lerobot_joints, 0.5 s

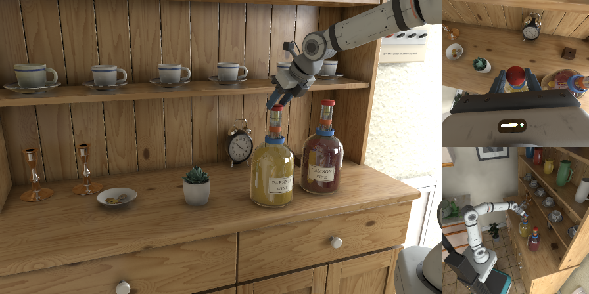R joints 31 1 110 -6 30 9, 519 -294 312, 52 -38 -77, -59 -81 0, 42. Torso joints 567. Base. Camera 339 780 521, 30 -90 -31, -95 -31 1
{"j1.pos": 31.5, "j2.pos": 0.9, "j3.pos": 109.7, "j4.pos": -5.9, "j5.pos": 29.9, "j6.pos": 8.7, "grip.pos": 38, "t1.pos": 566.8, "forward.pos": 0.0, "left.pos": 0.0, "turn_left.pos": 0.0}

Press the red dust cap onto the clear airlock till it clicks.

{"j1.pos": 31.5, "j2.pos": 3.6, "j3.pos": 109.7, "j4.pos": -6.1, "j5.pos": 30.4, "j6.pos": 8.7, "grip.pos": 30, "t1.pos": 565.9, "forward.pos": 0.0, "left.pos": 0.0, "turn_left.pos": 0.0}
